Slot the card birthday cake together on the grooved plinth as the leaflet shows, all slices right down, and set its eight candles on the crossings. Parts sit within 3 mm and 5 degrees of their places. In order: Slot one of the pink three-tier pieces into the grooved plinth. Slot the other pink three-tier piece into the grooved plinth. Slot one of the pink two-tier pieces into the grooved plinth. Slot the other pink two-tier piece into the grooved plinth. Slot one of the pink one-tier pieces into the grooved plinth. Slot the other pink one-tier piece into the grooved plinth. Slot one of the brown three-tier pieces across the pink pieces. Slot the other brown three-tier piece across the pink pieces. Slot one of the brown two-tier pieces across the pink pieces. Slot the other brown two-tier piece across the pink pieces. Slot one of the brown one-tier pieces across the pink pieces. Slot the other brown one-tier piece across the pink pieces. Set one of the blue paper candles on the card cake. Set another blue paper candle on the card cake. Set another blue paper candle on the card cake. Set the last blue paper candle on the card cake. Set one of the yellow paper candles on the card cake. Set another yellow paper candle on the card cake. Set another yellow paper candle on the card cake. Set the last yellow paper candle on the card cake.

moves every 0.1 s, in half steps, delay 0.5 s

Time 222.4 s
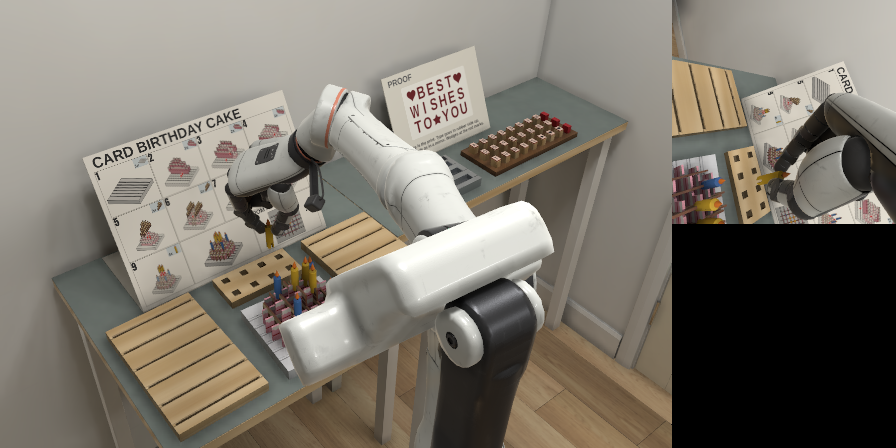C539 R478696487506597525403500523000t521551676i523581678m509564590r485560580l469559572e536620370

R510556490
R504544498
R502530500
R500514500
R500504498
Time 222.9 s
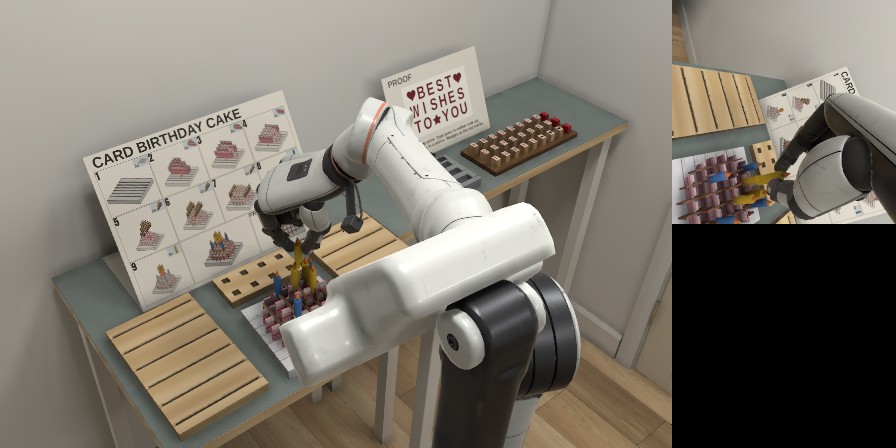C539 R489699473506597525403500525000t521551676i523581678m509564590r485560580l469559572e540620354

hold
hold
Rt499507498m500500499r500501499
R502502500502498504500
R502504500504498506500
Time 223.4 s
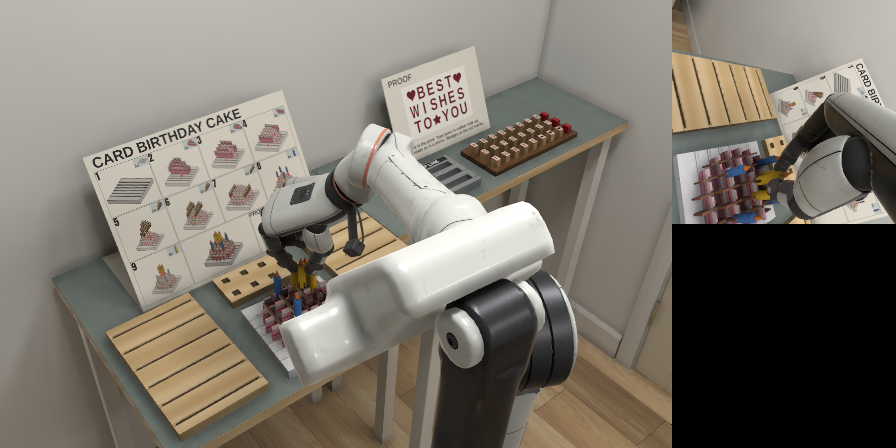C539 R490706473507597524403501524000t521551676i523581678m509564590r485560580l469559572e539620356

R502506500504498504500
R500508498
R500510498
R500510500
R502510500
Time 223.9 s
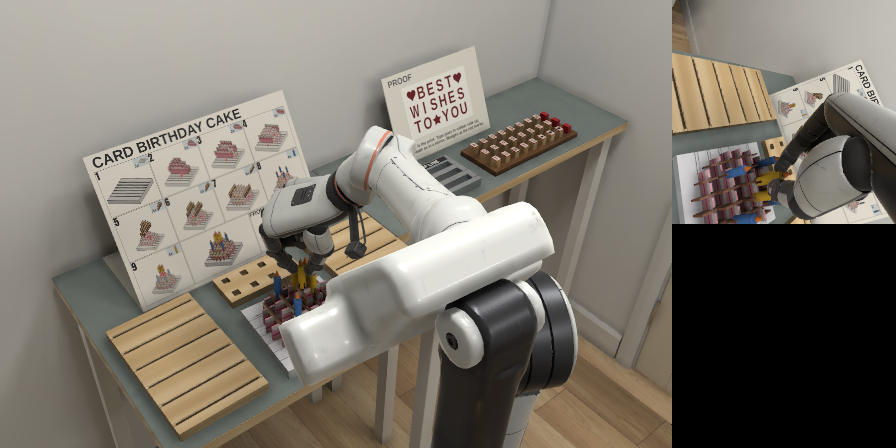C539 R490707473504597525403498524000t520551676i523581678m509564589r486561579l469559572e539620355

R502498500t502507498i501492497
hold
hold
R500500500
hold
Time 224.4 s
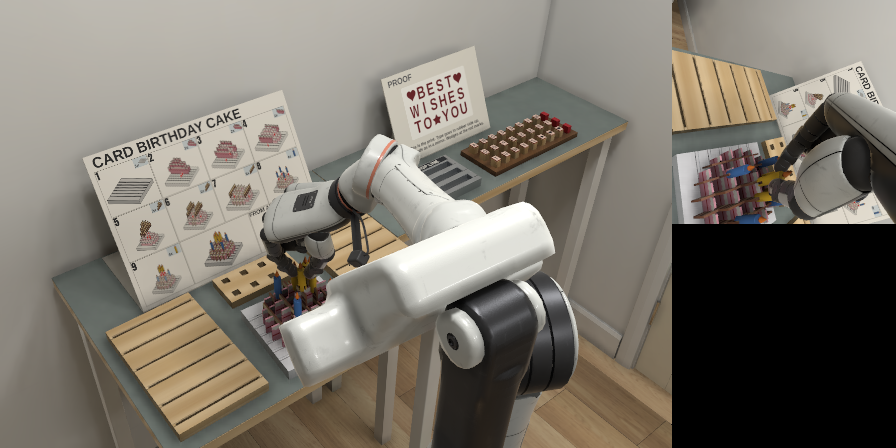C539 R489708473504596526403498523000t519552676i523581678m509564589r486561579l469559572e539620355

hold
R502494500
R502490500
hold
R500496498
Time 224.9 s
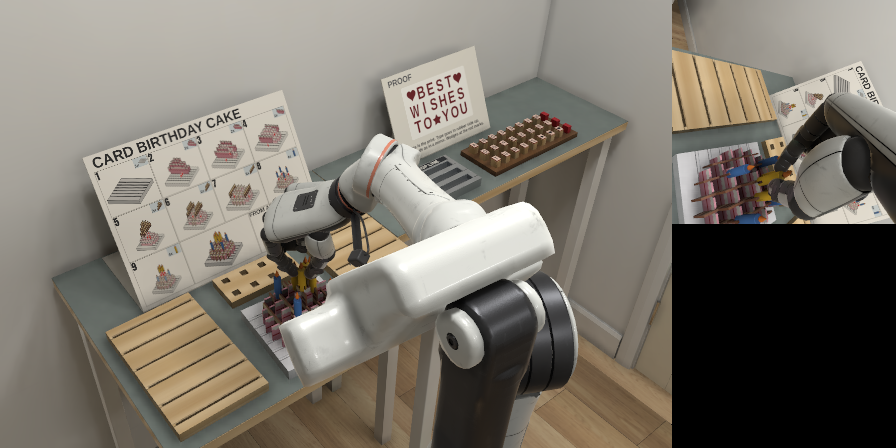C539 R489708473504597526403498523000t520551676i523581678m509564589r486561579l469559572e539620355

hold
hold
hold
R500500500500506502500
R500500500498510504500t502508498
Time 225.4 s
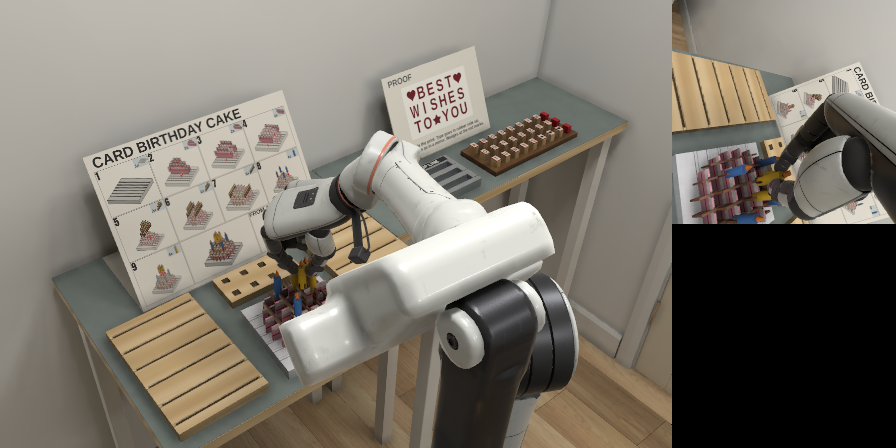C539 R490707473504597526403498523000t520551676i523581678m509564589r486561579l469559572e539620355

R500502500498512504500
R500502500500510502500
R500504498502506500500
R502508498
R502510500
R500508500
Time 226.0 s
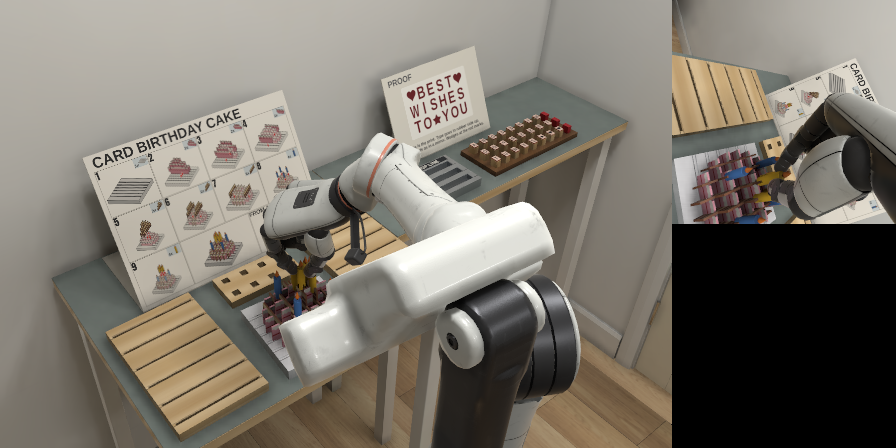C539 R489707473503597525404496529000t520551676i523581678m509564589r486561579l469559572e540620354

R500508500
R500508500
R502508500
R502508500
hold
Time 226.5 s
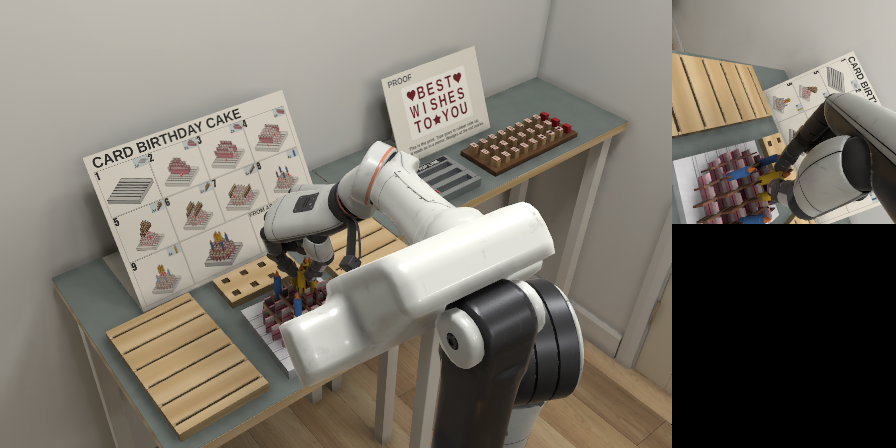C539 R489709473504597525405496532000t520551676i523581678m509564589r486561579l469559572e540621353

R500502500
hold
R500500498
hold
hold
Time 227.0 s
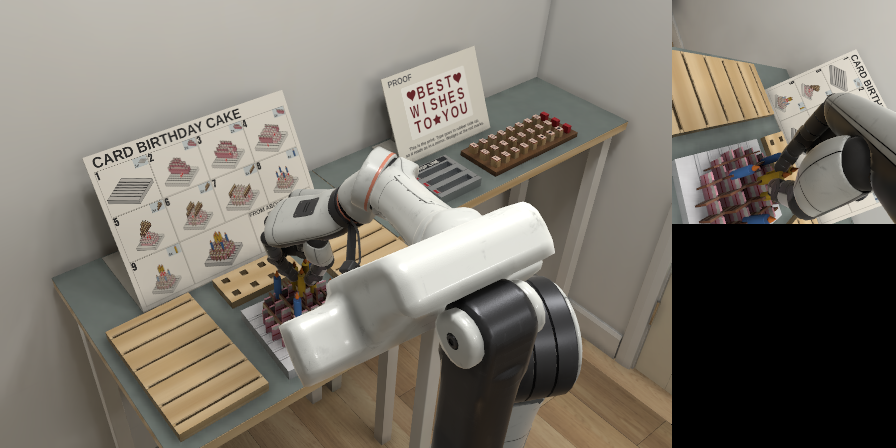C539 R489711473504597525405496532000t520551676i523581678m509564589r486561579l469559572e540620354

hold
Rt502506499i501495499
Rt500502500i500498500
Rt500499500i500501500
hold
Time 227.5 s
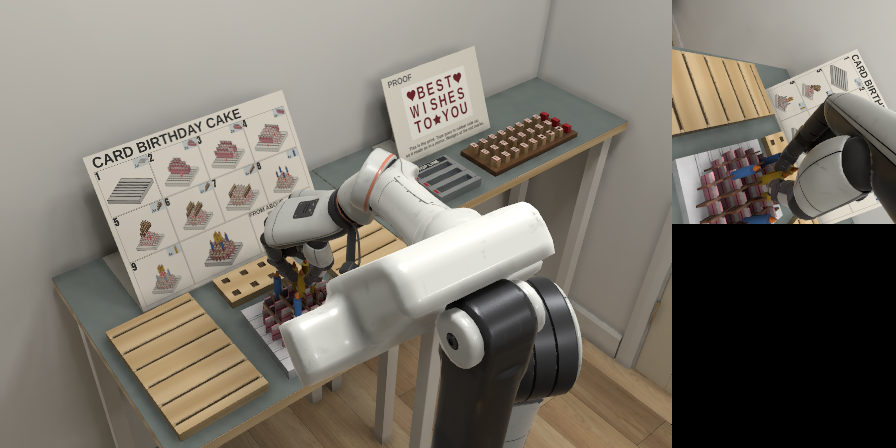C539 R489712472504597525405496532000t520551676i523581678m509564589r486561579l469559572e540620354

Rt500498499i500502499
Rt500498500i499502500
Rt500497500i499503500
Rm500500503r500499502l500499502
R502498500t501498500i500502500m500499507r500498506l500499504
R502484500i500502500m500496508r500498505l501497508
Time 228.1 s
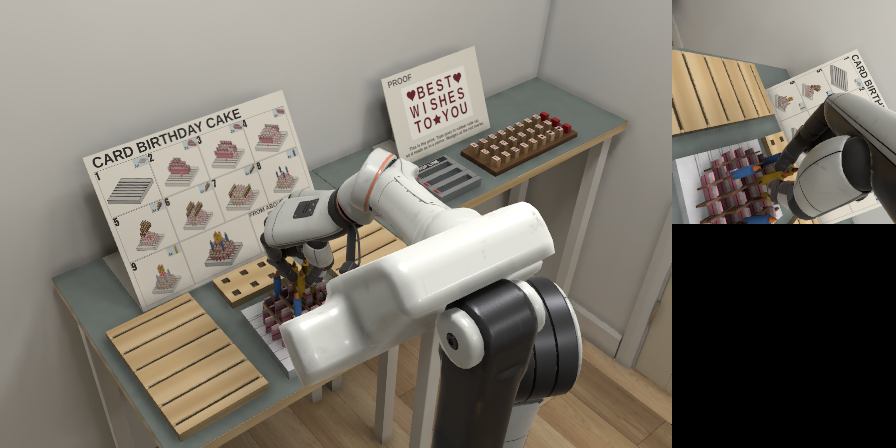C539 R489712472504597525405496532002t520550676i523582678m509564589r486561579l469559572e540620354

R500468500m500499509r500498509l501498505
R500454500r500500506
R502448500m499501506r500501505l501500502
R512440499r500500503l501500502
R524436501t500496500i499504500m500500503r500498504l500500502
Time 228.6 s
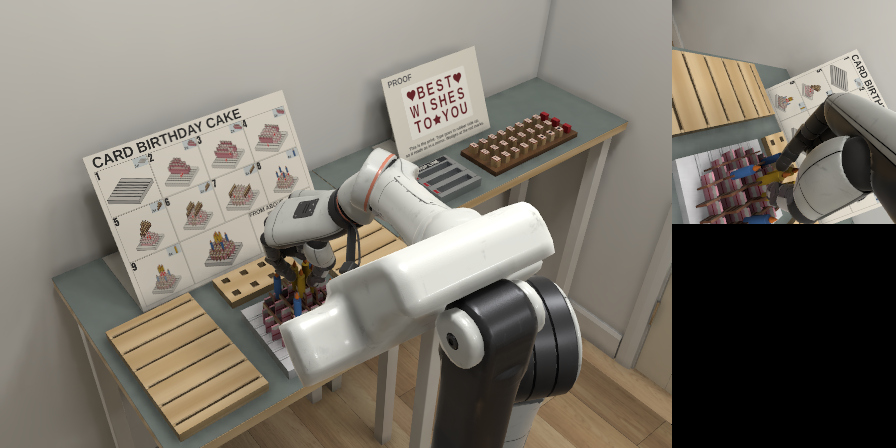C539 R489711472504597525405496531007t521546676i522586678m509563594r486559583l469558575e540620353

R552438504t500490500i499510500m500500503r500499502l500500502
R580448504498500500500t500485500i499515500r500499501l500500502
R600462503t500483500i499516500m500500501l501500502
R604476505l501500502
R604486505
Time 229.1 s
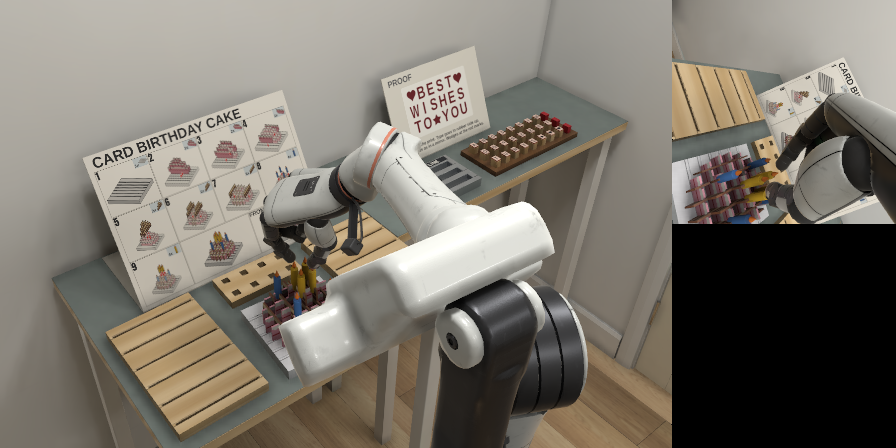C539 R491698473504597526405495532007t521546676i522587678m509561603r486558592l470556581e540621350

R600492505i500502500l500499501
R588496504l500499501
R568500505
R552502504
R536500502
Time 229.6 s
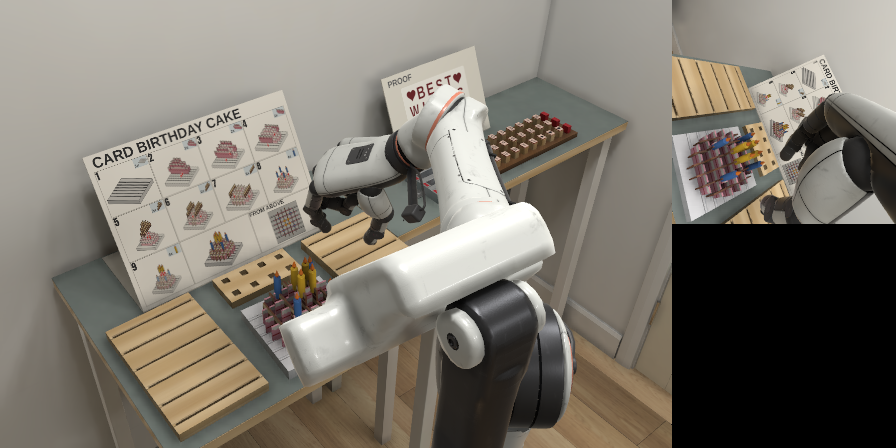C539 R514686474502597526405494531036t521526676i521606678m509562606r486557593l470556584e536621349

R520500501
hold
hold
hold
hold
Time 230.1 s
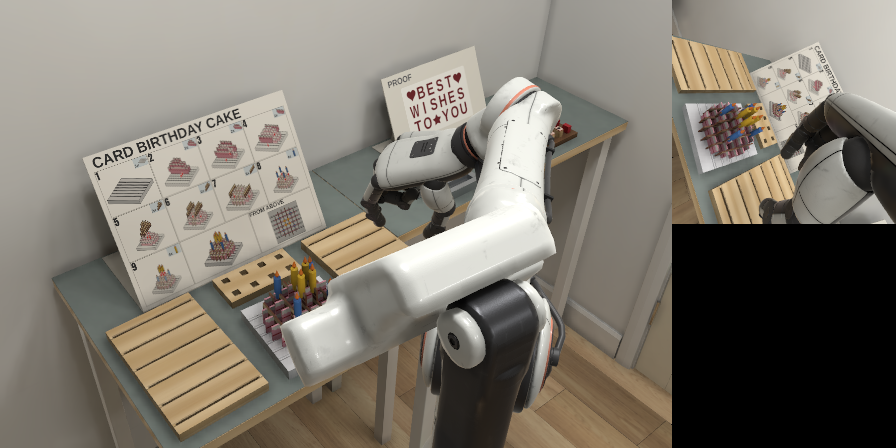C539 R533685474503597525405494531038t521525676i521607678m509562606r486557593l469555585e535620354

hold
R500500500
hold
hold
hold
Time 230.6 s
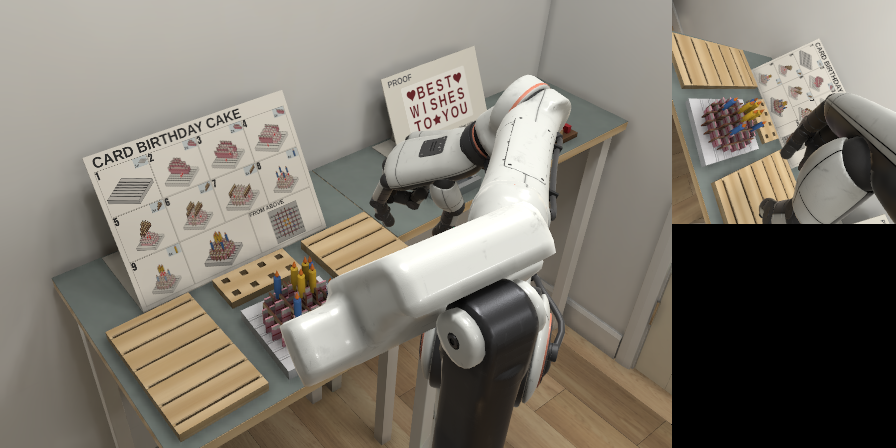C539 R535686474503597525405495532038t521525676i521607678m509562606r486557593l469555585e535620355

hold
hold
hold
hold
hold
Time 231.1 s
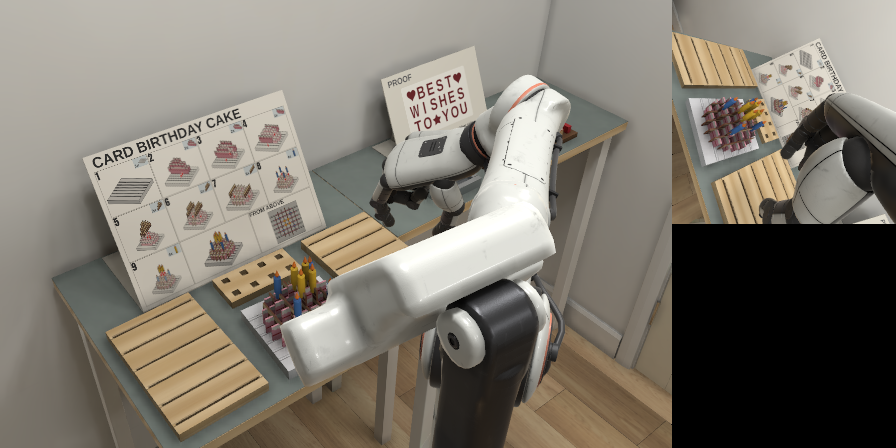C539 R535686475504597525405495532038t521525676i521607678m509562606r486557593l469555585e535620355

hold
hold
hold
hold
hold
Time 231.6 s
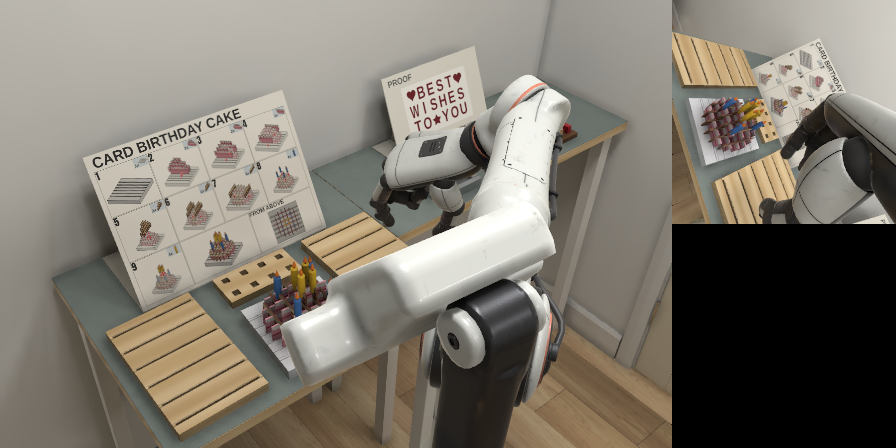C539 R535686475504597525405495532038t521525676i521607678m509562606r486557593l469555585e535620355

done
